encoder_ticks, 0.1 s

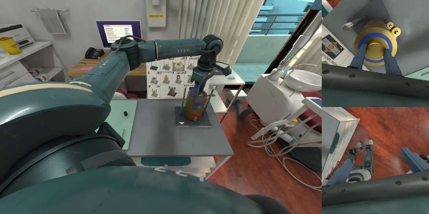R joints -15 135 43 92 -44 105 -149, 373 -303 476, 0 0 -100, 0 -100 0, 110. L joints 91 38 -89 79 -89 92 -53, 546 221 186, 0 -1 -100, -100 7 0, 39. Torso joints 481. Base. Head 42 45. Camera 90 55 532, 52 47 -71, 67 -74 0
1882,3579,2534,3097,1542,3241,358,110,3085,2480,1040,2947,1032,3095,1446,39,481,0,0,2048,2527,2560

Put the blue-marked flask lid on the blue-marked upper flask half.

1882,3579,2534,3097,1542,3242,358,110,3084,2480,1040,2949,1031,3094,1448,50,481,0,0,2048,2527,2560
